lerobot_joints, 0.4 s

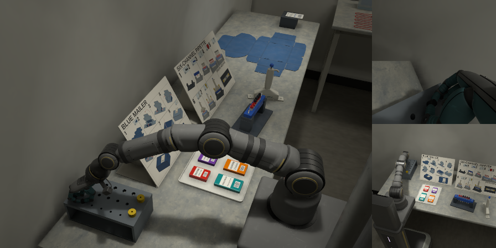R joints -12 65 9 50 3 27 -17, 679 214 89, 3 2 -100, 88 47 3, 2, tips 15 28 90, 15 49 92, 6 37 55. Torso joints 573. Base. Camera 104 736 991, 30 -72 -63, -92 -40 2
{"j1.pos": -11.7, "j2.pos": 65.2, "j3.pos": 9.1, "j4.pos": 49.9, "j5.pos": 2.8, "j6.pos": 27.4, "j7.pos": -17.2, "grip.pos": 2, "thumb_x.pos": 14.7, "thumb_y.pos": 28.4, "thumb_z.pos": 90.1, "index_x.pos": 15.2, "index_y.pos": 48.6, "index_z.pos": 91.9, "middle_x.pos": 5.5, "middle_y.pos": 36.8, "middle_z.pos": 54.7, "t1.pos": 572.6, "forward.pos": 0.0, "left.pos": 0.0, "turn_left.pos": 0.0}

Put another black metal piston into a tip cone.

{"j1.pos": -11.7, "j2.pos": 60.2, "j3.pos": 8.8, "j4.pos": 50.9, "j5.pos": 2.8, "j6.pos": 31.3, "j7.pos": -16.3, "grip.pos": 0, "thumb_x.pos": 15.4, "thumb_y.pos": 34.2, "thumb_z.pos": 87.7, "index_x.pos": 16.5, "index_y.pos": 42.1, "index_z.pos": 88.7, "middle_x.pos": 5.5, "middle_y.pos": 37.8, "middle_z.pos": 53.0, "t1.pos": 572.6, "forward.pos": -0.1, "left.pos": 0.0, "turn_left.pos": 0.0}
